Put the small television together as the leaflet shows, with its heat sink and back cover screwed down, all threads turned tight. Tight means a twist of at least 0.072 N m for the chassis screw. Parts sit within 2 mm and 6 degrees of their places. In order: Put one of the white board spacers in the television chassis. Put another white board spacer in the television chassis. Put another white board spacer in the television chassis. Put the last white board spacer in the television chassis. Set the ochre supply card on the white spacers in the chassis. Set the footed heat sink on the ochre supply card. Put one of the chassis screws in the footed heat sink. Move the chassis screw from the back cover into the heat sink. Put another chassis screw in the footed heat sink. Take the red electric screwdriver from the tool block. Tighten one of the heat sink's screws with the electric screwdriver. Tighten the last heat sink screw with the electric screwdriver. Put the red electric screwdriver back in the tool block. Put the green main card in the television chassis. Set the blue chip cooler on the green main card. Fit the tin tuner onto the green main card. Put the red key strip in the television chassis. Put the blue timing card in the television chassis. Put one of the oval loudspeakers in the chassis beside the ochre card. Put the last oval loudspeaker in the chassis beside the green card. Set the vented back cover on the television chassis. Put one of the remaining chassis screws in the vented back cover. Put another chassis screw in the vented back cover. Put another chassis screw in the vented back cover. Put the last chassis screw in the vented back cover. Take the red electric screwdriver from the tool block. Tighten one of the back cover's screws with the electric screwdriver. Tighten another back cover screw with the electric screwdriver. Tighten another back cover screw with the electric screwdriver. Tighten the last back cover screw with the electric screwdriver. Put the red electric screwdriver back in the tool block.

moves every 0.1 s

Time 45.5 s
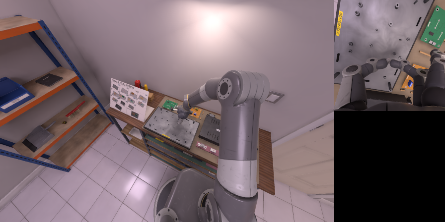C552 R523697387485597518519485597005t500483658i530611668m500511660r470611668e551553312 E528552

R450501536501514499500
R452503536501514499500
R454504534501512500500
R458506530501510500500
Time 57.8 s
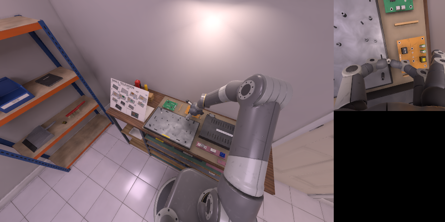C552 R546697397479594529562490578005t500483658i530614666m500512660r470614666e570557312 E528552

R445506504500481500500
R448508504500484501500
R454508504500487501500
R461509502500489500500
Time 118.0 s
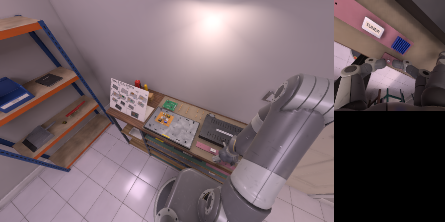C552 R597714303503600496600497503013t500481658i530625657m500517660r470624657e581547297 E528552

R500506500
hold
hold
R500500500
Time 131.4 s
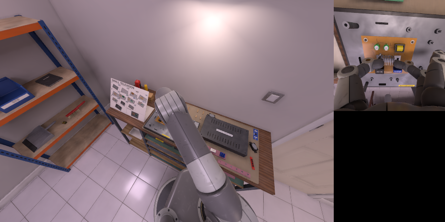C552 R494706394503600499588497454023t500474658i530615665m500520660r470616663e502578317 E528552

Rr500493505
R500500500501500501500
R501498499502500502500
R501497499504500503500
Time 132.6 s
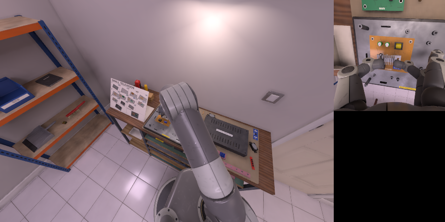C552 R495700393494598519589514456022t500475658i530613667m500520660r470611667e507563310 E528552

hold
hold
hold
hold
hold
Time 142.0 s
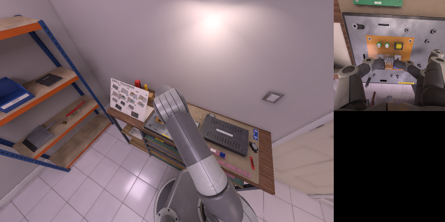C552 R494701394501600503588501453022t500476658i530613667m500521661r470611667e502573313 E528552

R500505500499500498500
R500505500499500498500
R500504500
R500503500
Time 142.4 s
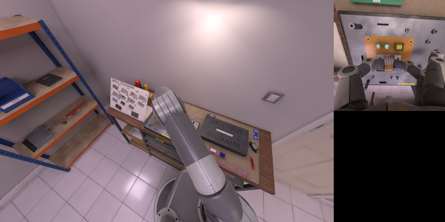C552 R494703394503600501588498453022t500476658i530613667m500521661r470611667e500575314 E528552

hold
hold
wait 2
R500501499
R500502499
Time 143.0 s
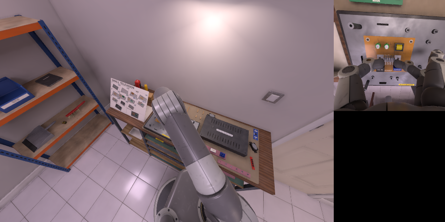C552 R494704394503600501588498453022t500476658i530613667m500521661r470611667e500576314 E528552

R500504499
R500505500
R500505500
hold
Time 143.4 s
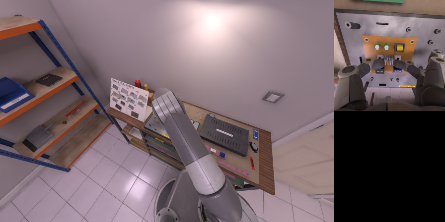C552 R494706394503600501588498453022t500476658i530613667m500521661r470611667e500577314 E528552

hold
Rt500501499
Rt500501500i500502499m500498499
Rt500499500i500501500m500501500
Rt500498500m500502500
Rt500497500m500504500
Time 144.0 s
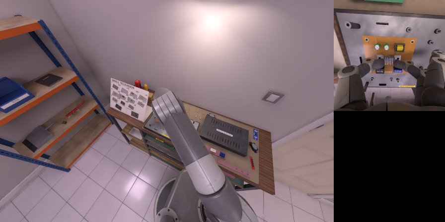C552 R494706394503600501588498453023t500475658i530614666m500521660r470611667e500577315 E528552

Rt500494500i500503498m500508500r500504497
Ri500507494m500506500r500508494
Rr500510492
Ri500508493r500509493
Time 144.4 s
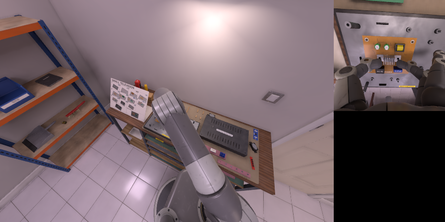C552 R494706394503600501588498453035t500470658i530618663m500528661r470617663e500577315 E528552

Ri500506495r500507495
Ri500505496
hold
hold
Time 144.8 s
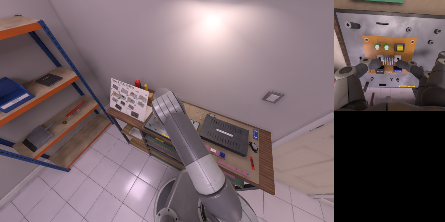C552 R494706394503600501588498453036t500469658i530625657m500528661r470625657e500577315 E528552

R503489499500499500500t500507500m500493499
R508480498500496500500t500502500m500498499
R518480496501489500500t500505498i500498502m500492496r500499501
R528487494501483500500t500502500i500499500m500497500r500500499
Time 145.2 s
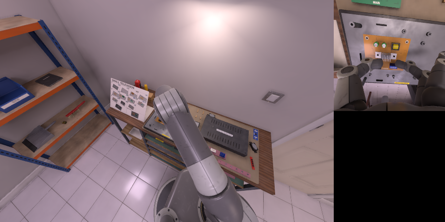C552 R498699393503600503592498461029t500472658i530625657m500524659r470624657e503571313 E528552

R534491493501477499500t500507500m500496501
R536493492501473499500t500503501i500501499m500497502
R536495492502471499500t500503500m500496500
R536496493502471500500t500503500m500497500
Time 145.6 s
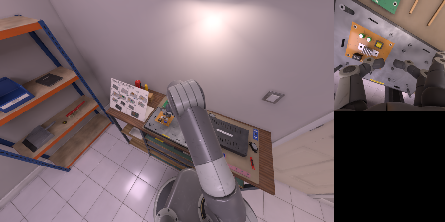C552 R513696390502600506600498500020t500476658i530621660m500520660r470620662e515561312 E528552

R534498493502471500500t500504500
R533498493502471500500t500504498i500502498m500493497r500504496
R531498493502471500500t500509495i500498502m500484492r500501499
R530499494502471501500t500501499i500502498m500498499r500505495
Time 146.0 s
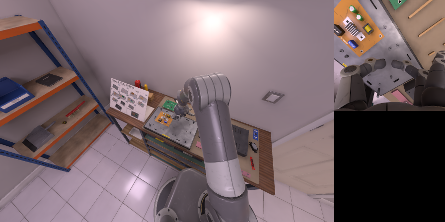C552 R528695387499599510590497544008t500481657i530621660m500512657r470618663e530555312 E528552

R530500494501471501500t500500501i500504496m500505503r500506494
R530499494501470501500i500504496
R529500493501470502500t500498502
R529500494502471502500
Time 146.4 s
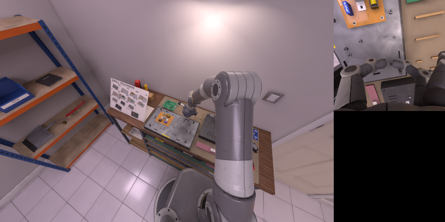C552 R541695384492599510561497579012t500481658i530624657m500517660r470619662e548553312 E528552

R530500495501471502500
R529500495501471502500
R529500495501471502500
R529500494500471503500
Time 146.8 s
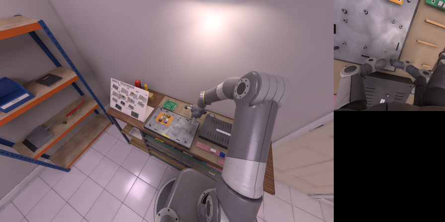C552 R553695382486599507520496598013t500480658i530625657m500517660r470619662e566554310 E528552

R529501494500471503500
R530502495500470502500
R530502495500470502500
R530502495499471502500
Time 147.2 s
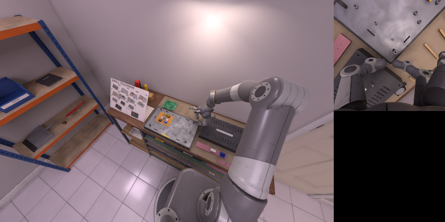C552 R566696379480598499474495597013t500480658i530625657m500517660r470619662e580559309 E528552

R532504494499471502500
R533505494499471502500
R534505494499470502500
R535507494498470502500
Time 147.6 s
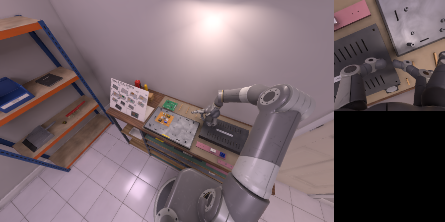C552 R581697376480597489434495575013t500480658i530625657m500517660r470619662e591566309 E528552

R534509494498473501500
R533510494499476501500
R528509495499480501500
R522508496499486500500
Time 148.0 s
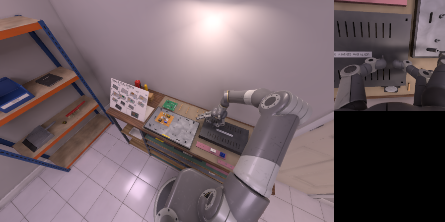C552 R595701373483597480411494546013t500480658i530625657m500517660r470619662e597574310 E528552

R512505497499493499500
hold
hold
R500500500500500500500
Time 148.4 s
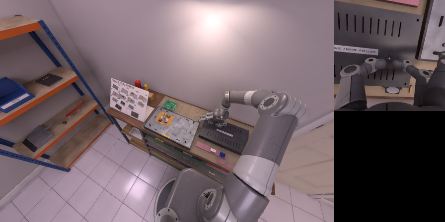C552 R598703372485596478409495540013t500480658i530625657m500517660r470619662e598575311 E528552

R500500500
hold
hold
hold
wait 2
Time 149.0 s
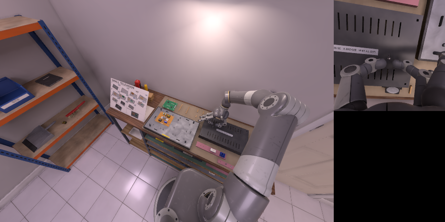C552 R598703372485596478409495540013t500480658i530625657m500517660r470619662e597575310 E528552

R499503501500498500500
R499506501500496500500
R499508501500497500500
R500508500500498500500
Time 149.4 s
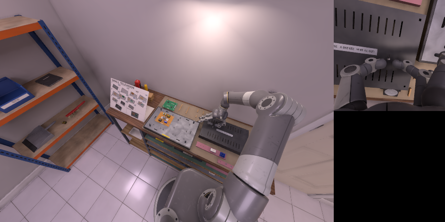C552 R598705373486596477407495537013t500480658i530625657m500517660r470619662e597577311 E528552

R500507500
R500506500
R500504500
hold
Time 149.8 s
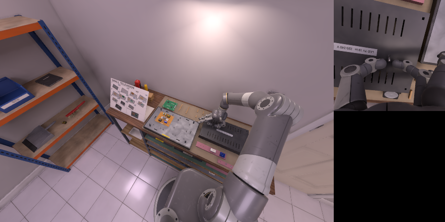C552 R598708373486596477407495536013t500481658i530625657m500517660r470619662e598578312 E528552

hold
Rt500505500m500496500
Rt500506500m500495500
Rm500495500
Rt500504500m500495500
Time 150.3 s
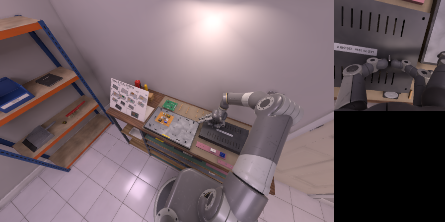C552 R598708373486596477407495536005t500485658i530625657m500513660r470619662e598578312 E528552

Rt500504500m500495500
Rm500495500
Rt500499500i500500501m500498499
Rt500500498i500495504m500497497r500503497
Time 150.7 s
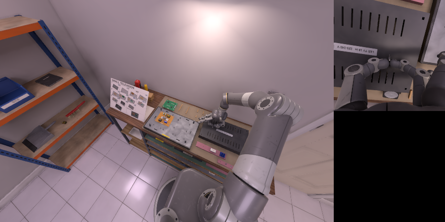C552 R598707373486596477407495536001t500487659i530625656m500511661r470619662e598578312 E528552

R500501500i500493506r500501499
Rt500503499m500496498r500499500
Ri500499501
hold
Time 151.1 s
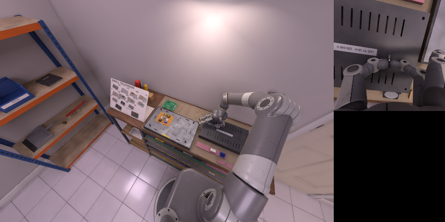C552 R598708373486596477407495536001t500486658i530614666m500511660r470614666e598579312 E528552

Ri500503498r500503498
R500500500
R500494500
R500488500501500500500
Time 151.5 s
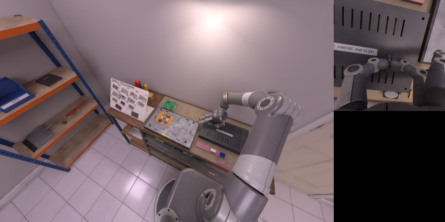C552 R598707373486596477407495536001t500486658i530617664m500511661r470616665e597578312 E528552

R499482500504502498500
R499478501508504496500
R499477502511506495500
R499478503514507494500e495466476
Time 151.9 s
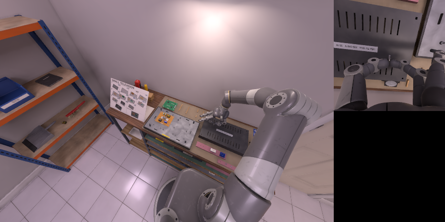C552 R598698374490599489409496541001t500486658i530617664m500511661r470616664e596566306 E528552

R498481506515507493500e490468479
R497485510515508492500e483472486
R496490514514508491500e477477494
R496494515514508490500e472481500
